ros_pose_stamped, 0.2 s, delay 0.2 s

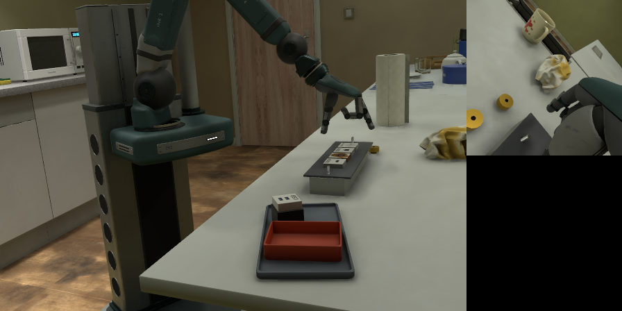R 441 322 82, 7 2 -100, 76 65 7, 69, tips 15 -10 124, 15 104 124, 6 44 74. Base. Camera 1216 -565 318, -80 55 -24, 58 81 -8
pose: {position: {x: 0.4410, y: 0.3216, z: 0.0818}, orientation: {x: 0.418, y: 0.908, z: 0.024, w: 0.027}}
gripper: {position: 0.0690}
thumb: {thumb_x: 0.0147, thumb_y: -0.0101, thumb_z: 0.1237}
index: {index_x: 0.0150, index_y: 0.1043, index_z: 0.1241}
middle: {middle_x: 0.0063, middle_y: 0.0436, middle_z: 0.0741}
base: {forward: 0.0000, left: 0.0000, turn_left: 0.000}

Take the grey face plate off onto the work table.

pose: {position: {x: 0.5061, y: 0.2396, z: 0.0810}, orientation: {x: 0.483, y: 0.871, z: 0.051, w: 0.075}}
gripper: {position: 0.0689}
thumb: {thumb_x: 0.0147, thumb_y: -0.0100, thumb_z: 0.1237}
index: {index_x: 0.0148, index_y: 0.1045, index_z: 0.1241}
middle: {middle_x: 0.0063, middle_y: 0.0436, middle_z: 0.0742}
